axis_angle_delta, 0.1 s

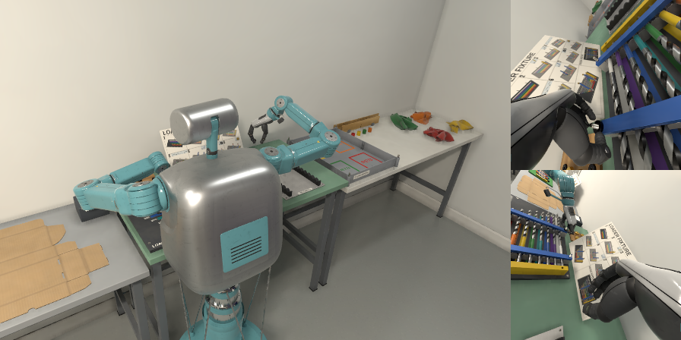R 399 -419 227, 1 0 -100, 71 71 1, 19, tips 15 30 125, 24 63 125, 7 64 126. L 464 7 58, 20 11 -97, -51 86 0, 16, tips 17 -25 106, 17 -69 108, 6 -43 73. Base. Camera -860 506 970, 70 -51 -50, -57 -82 5

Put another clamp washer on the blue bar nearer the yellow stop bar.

right gripper: 1.9; thumb: 0.0 -0.1 0.0; index: 0.0 0.0 0.0
left position: 0.0 0.0 1.0; rotation: -0.27 -0.70 0.66 0.1; gripper: 1.6; thumb: 0.0 0.0 0.0; index: 0.0 0.0 0.0; middle: 0.0 -0.1 0.1
base: 0.0 0.0 0.0
